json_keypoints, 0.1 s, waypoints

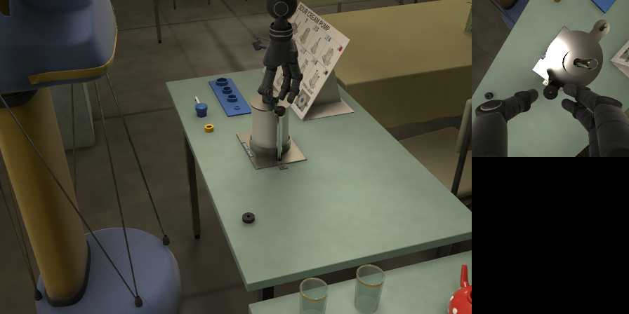R 615 -244 207, -1 1 -100, 75 67 0, 44, tips 0 -34 176, 15 33 178, -15 33 178. Base. Camera 336 -1520 876, 10 83 -55, 99 -14 -3
{"arm": {"points": [615.7, -244.5, 326.8, 591.1, -265.0, 206.9, 638.9, -222.5, 206.8], "thumb": [0.0, -33.8, 176.2], "index": [15.2, 32.8, 178.1], "middle": [-15.2, 32.6, 178.1]}, "base": [0.0, 0.0, 0.000]}

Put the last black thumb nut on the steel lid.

{"arm": {"points": [615.0, -244.6, 383.0, 595.3, -269.5, 263.0, 633.2, -218.1, 263.0], "thumb": [0.0, -34.6, 176.1], "index": [15.2, 32.7, 178.1], "middle": [-15.2, 33.0, 178.0]}, "base": [0.9, -0.5, 0.000]}
